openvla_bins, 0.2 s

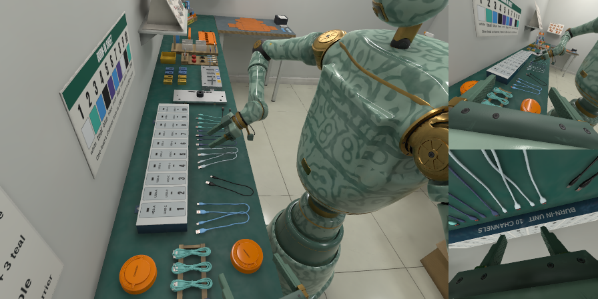R -51 -43 982, -82 49 29, 13 66 -74, 70. L 54 238 479, -38 -48 79, 93 -18 33, 110. Base. Camera 717, 9 -74 -66

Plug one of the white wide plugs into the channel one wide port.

125 144 144 130 129 125 72 128 128 128 128 128 128 255 128 128 128
